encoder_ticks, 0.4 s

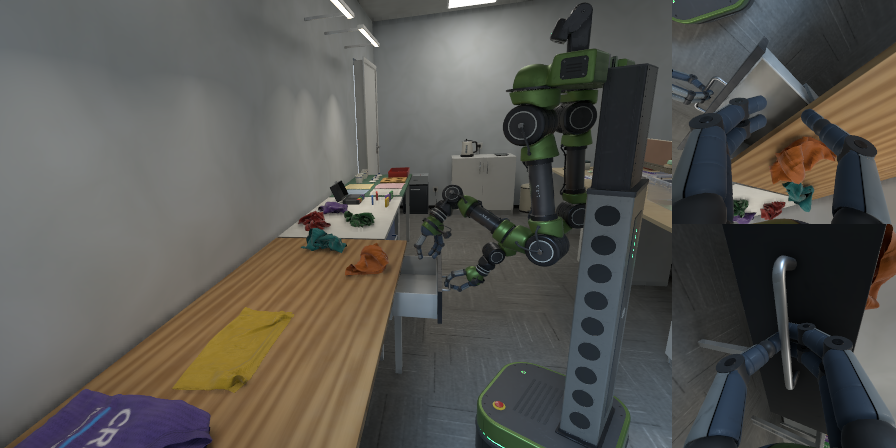R joints -42 -12 82 -7 -42 15, 434 49 682, 79 48 -38, 32 20 93, 0, tips 0 -4 144, 12 5 145, -12 3 146. L joints -2 -17 135 -39 -92 -113, 395 283 901, 20 1 -98, 31 95 7, 38, tips 0 28 145, 12 -27 147, -12 -27 147. Torso joints 619. Base. Camera -323 1438 1411, 69 -67 -27, -70 -71 -6
1575,1907,2980,1965,1568,2214,0,0,-4,144,12,5,145,-12,3,146,2024,1852,3580,1602,1005,760,38,0,28,145,12,-27,147,-12,-27,147,619,0,0,2048

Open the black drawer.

1554,1833,3042,1949,1579,2246,0,0,15,133,12,-9,137,-12,-13,137,2023,1851,3580,1601,1005,761,39,0,28,145,12,-28,146,-12,-27,147,619,0,0,2048
